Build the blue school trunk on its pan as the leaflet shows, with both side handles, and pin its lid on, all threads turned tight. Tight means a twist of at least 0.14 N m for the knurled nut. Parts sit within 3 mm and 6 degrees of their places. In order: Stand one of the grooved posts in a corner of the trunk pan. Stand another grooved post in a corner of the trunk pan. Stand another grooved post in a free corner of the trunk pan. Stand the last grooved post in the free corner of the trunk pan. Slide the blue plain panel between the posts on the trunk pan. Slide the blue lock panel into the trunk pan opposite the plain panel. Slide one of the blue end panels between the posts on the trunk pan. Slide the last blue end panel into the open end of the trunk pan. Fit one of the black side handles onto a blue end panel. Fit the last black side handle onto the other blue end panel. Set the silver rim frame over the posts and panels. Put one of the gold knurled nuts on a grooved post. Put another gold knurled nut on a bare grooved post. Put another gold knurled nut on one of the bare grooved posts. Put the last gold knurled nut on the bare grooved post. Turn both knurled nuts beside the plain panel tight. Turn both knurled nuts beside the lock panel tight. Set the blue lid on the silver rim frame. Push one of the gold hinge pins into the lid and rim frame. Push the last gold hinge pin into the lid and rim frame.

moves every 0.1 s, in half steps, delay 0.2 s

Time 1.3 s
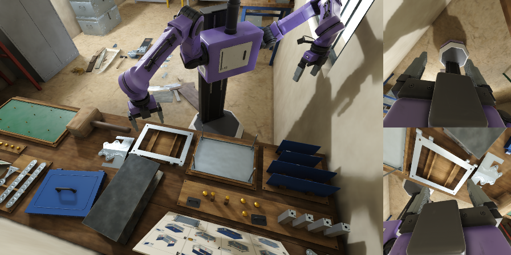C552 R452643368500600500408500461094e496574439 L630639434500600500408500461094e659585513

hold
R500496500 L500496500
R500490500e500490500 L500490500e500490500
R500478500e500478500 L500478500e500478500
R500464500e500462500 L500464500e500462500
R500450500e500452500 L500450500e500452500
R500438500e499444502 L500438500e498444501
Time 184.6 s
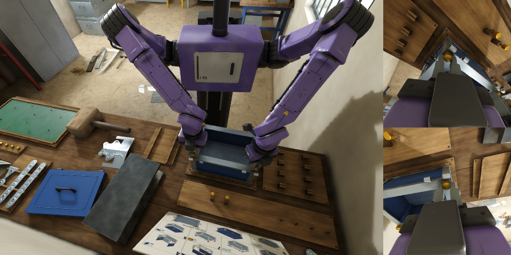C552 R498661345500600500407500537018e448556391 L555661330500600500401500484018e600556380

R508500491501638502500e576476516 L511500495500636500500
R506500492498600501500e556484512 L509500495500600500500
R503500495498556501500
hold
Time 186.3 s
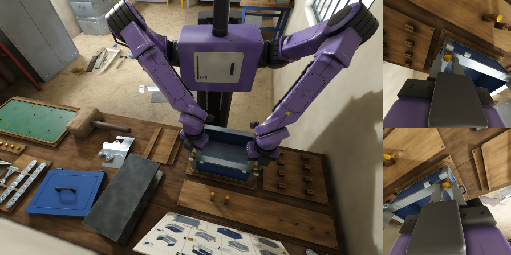C552 R498661345500600500411500545027e452554392 L555661330500600500400500494027e604558379

R491498499500400500500e451534490 L494498494500400500500
R494500500500450500473 L497498497500450500473
R502500501500522500500 L502500501500520500500
R509500501500580500500 L507500504500580500500e547516490
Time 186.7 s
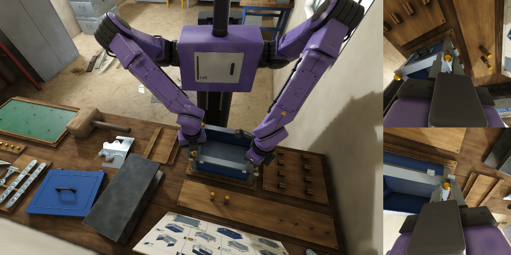C552 R496661345500600500402500479027e441561389 L553661329500600500427500432024e593553381

R511500501500620500500 L510500505500620500500
R512500498500638500500e570458516 L512500505500638500500
R511500496500644500500e574462515 L513500502501642502500
R511500495500644500500e574468517 L513500500501644502500
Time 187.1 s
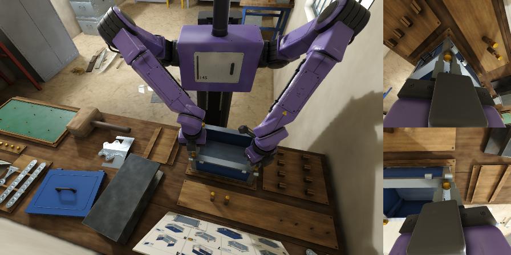C552 R497661345500600500402500518018e445558390 L554661329501600500406501465018e597555380

R510500493500644500500e579470518 L512500498501644502500
R508500491500638500500e574476517 L511500496500636500500
R506500492500602500500 L509500495500600500500
R503500497500552500510 L506500498500550500510
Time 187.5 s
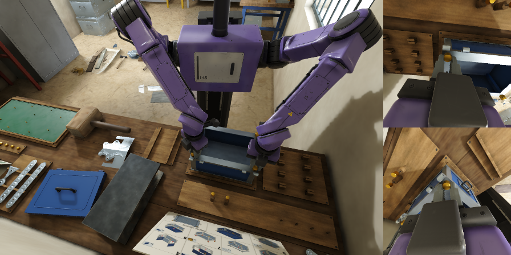C552 R499661344500600500444500583018e457552393 L556661329500600500410500543018e608561378

R501500502500480500509 L498500501500480500509
R497500505498420501500 L493500504500420500500e471472509
R494500508500380500500e435522484 L489498505500380500500e452460513
R490500509500362500500e423530482 L487498504500362500500e444456515
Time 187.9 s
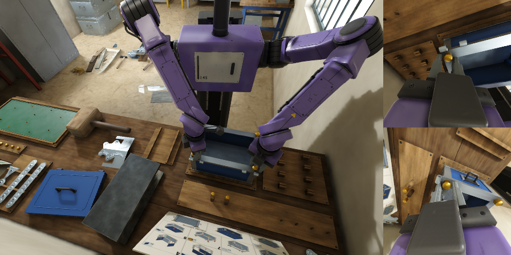C552 R500661344500600500465500594027e463550394 L557661329500600500422500562027e613565376

R490500507500358500500e421536480 L488498502500358500500e436456517
R489500505500356500500e423540482 L489500499500356500500e430458517
R490500501500356500500e426544483 L491500497500356500500e426462518
R489500499500364500500e433544485 L490500495500362500500e430468517
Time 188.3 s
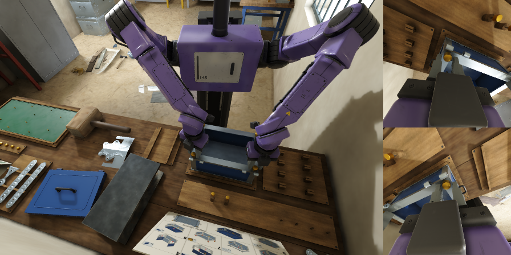C552 R498661345500600500416500554027e452554392 L555661330500600500400500503027e605559378

R491500499500402500500 L492498494500400500500
R494500500500450500473 L497498497500450500473
R502500501500522500500 L502500501500522500500
R507500502500580500500e536472510 L507500504500580500500
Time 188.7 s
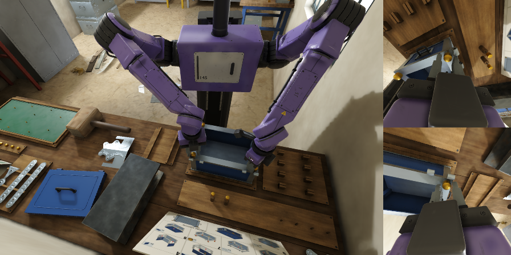C552 R497661345500600500401500483027e441561389 L554661329500600500424500435027e594553381

R511500501500620500500 L512500505500620500500
R512500498500638500500e568458517 L514500504500638500500e574536484
R511500496500644500500e574460517 L513500502500642500500e576542483
R511500495501644502500e577466518 L515500500501644502500e574548482
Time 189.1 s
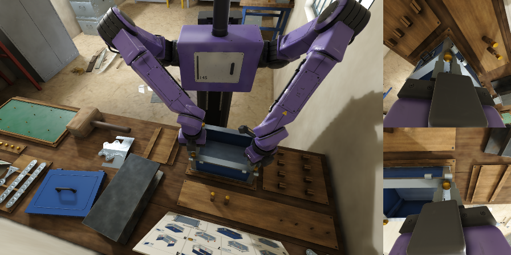C552 R497661345500600500402500518019e445558390 L554661330500600500406500465018e597555380

R510500493501644502500e579470518 L513500496501644502500e568550483
R508500491501638502500e577474518 L511500495501636502500e560550486
R506498492498600501500e555482515 L509500495500600500500
R503498497498550501510 L505500496500550500510
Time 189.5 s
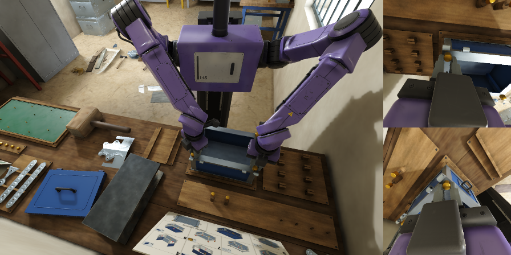C552 R499661344500600501444499583019e457552393 L556661329500600500410500543018e609561377

R501498502498480501509 L498500501500478500509
R497500505500420500500 L493500504500420500500
R494500508500380500500e434522483 L489498505500380500500e452458513
R490500509500362500500e423530480 L487498504500364500500e444456515
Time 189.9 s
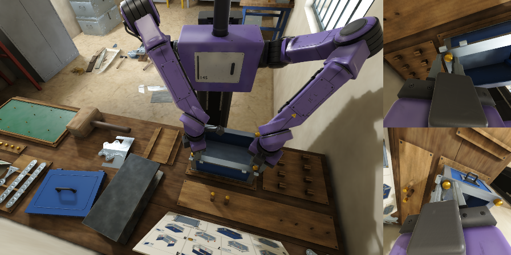C552 R500661344500600500465500594028e463550395 L557661329500600500422500562027e613565376

R490500507500358500500e419536481 L488498502500358500500e438458517
R489500504500358500500 L489500499500356500500e432460517
R488500502500358500500 L491500497500356500500e428464518
R487500500500364500500 L490500495500362500500e430468517
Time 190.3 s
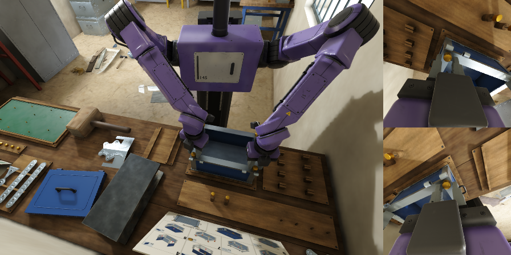C552 R498661345500600500411500545028e452554392 L555661330500600500400500494027e605559378

R491500499500400500500 L493498496500400500500e448478514
R496500499500450500473 L495500497500450500473
R502500501500522500500 L502500501500522500500
R509500501500580500500 L507500504500580500500e545518488
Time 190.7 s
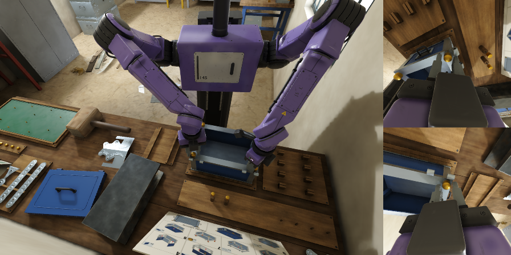C552 R496661345500600500402500479025e441561389 L553661329500600500427500432027e594553381

R511500501500620500500 L512500505500620500500
R512500498500638500500e570456516 L514500504500636500500
R511500496500644500500e574460517 L513500502500642500500
R511500495501644502500e576466516 L515500500500644500500
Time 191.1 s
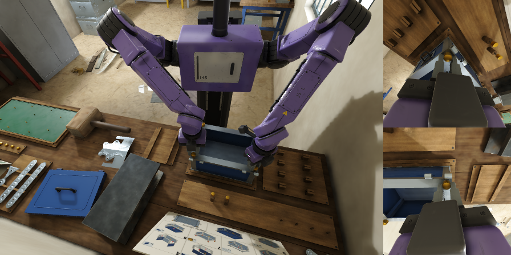C552 R497661345500600500402500518019e445558390 L554661329500600500406500466018e598555380

R510500493501644502500e579470518 L513500496500644500500
R508500491500636500500 L511500495500636500500
R506500492498600501500 L509500495500600500500
R503500495498558501500
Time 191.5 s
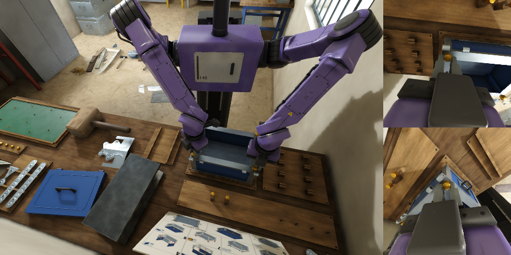C552 R499661344500600501444499583019e456552393 L556661329500600500410500543018e609561377

hold
hold
hold
hold
